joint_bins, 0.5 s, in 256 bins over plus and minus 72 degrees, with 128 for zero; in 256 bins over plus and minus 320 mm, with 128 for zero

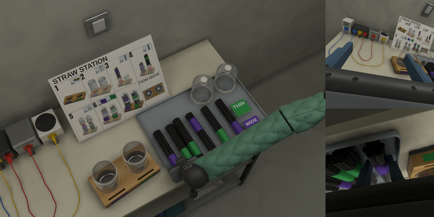R joints 114 32 -125 118 -118 64 -79, 766 -91 26, 55 -7 -84, 12 99 0, 33. L joints 36 97 -36 139 10 -34 -88, 656 419 244, 97 -19 -12, -18 -98 8, 110. Torso joints 463. Base. Camera 379 234 1407, 39 -27 -88, -59 -81 -2

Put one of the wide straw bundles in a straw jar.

132 130 132 128 136 129 126 46 128 128 128 128 128 128 128 255 128 128 128 128
